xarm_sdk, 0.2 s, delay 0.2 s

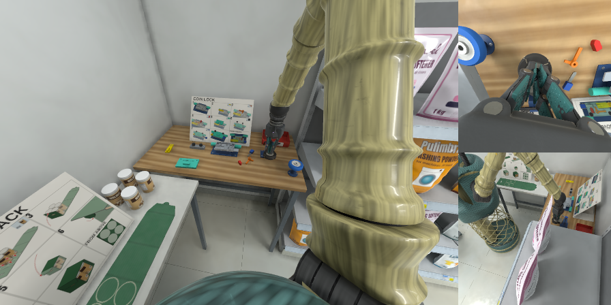R 582 -577 108, -1 -1 -100, 89 46 -1, 7. Base. Head -30 38. Camera 125 -45 602, 68 -40 -62, -51 -86 0
arm.set_servo_cartesian([582.1, -577.3, 108.2, -179.4, 0.1, 117.2])
arm.set_gripper_position(52)
base.move(0.0, 0.0, 0.0)
head.move(-30.5, 38.0)

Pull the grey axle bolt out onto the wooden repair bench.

arm.set_servo_cartesian([581.5, -577.5, 122.1, -179.4, 0.1, 117.1])
arm.set_gripper_position(0)
